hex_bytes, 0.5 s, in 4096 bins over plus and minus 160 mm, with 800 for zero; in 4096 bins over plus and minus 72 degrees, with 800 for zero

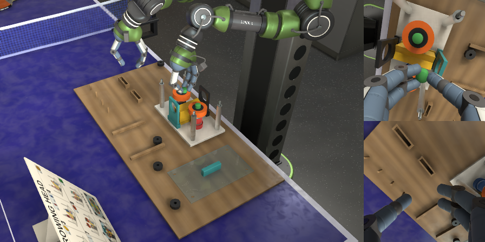R -159 721 1116, 0 100 0, 100 0 -2, 37, tips 0 -27 145, 12 27 146, -12 27 146. L 21 739 999, 3 100 3, -71 5 -70, 8, tips 0 12 144, 12 -13 146, -12 -13 146. Base. Camera 901, 1 66 75, 100 -2 0

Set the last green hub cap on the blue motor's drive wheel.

800800800800800800B438008008008008008008008008006AD71497D8117FD800FFF800800800800800800800800800800800800
